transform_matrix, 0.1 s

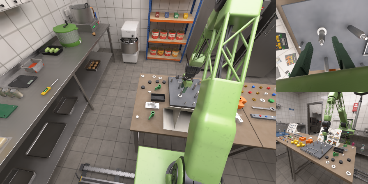R 721 -98 119, 0 0 -100, 99 11 0, 48. Base. Camera 16 205 872, 64 9 -77, 13 -99 0
matrix: -0.108 0.994 -0.004 0.721 0.994 0.108 0.001 -0.098 0.001 -0.004 -1.000 0.119; gripper: 0.048
base: 0.000 0.000 0.000

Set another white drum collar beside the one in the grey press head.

matrix: -0.100 0.995 -0.004 0.739 0.995 0.100 0.001 -0.071 0.001 -0.004 -1.000 0.139
